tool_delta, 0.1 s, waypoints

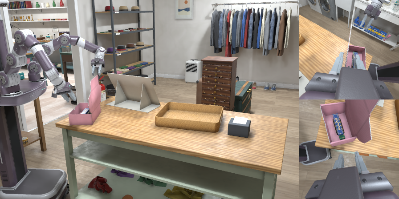R -511 515 1718, 28 84 47, 96 -21 -18, 36. L -398 416 2025, -4 59 -81, -100 1 6, 36. Base. Camera 1514, -1 30 96, 100 2 0

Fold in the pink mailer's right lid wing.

R517568512521521503500 L499500499500500500500 B500500500
